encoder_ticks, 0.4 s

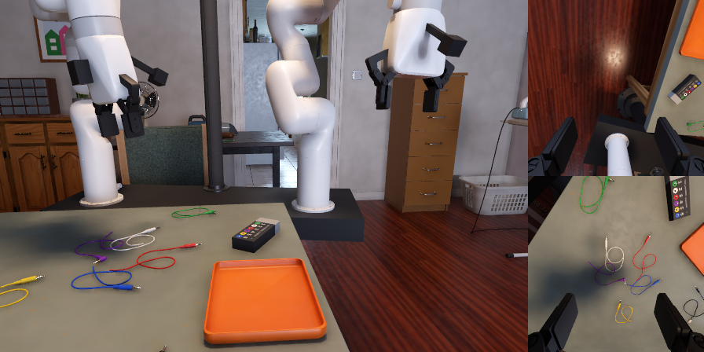R joints 27 5 7 104 6 69 -110, 468 -20 1010, -4 11 -99, 61 79 6, 89. L joints -43 -26 12 129 11 74 -14, 393 481 1049, 10 -4 -99, 34 -94 7, 89. Camera 1050 296 1074, -97 -11 -24, -11 99 -1
2360,2109,2132,3232,2118,2832,795,89,1563,1751,2190,3513,2172,2885,1891,89

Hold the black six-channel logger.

2360,2109,2132,3232,2118,2832,795,89,1561,1736,2202,3538,2190,2869,1949,85
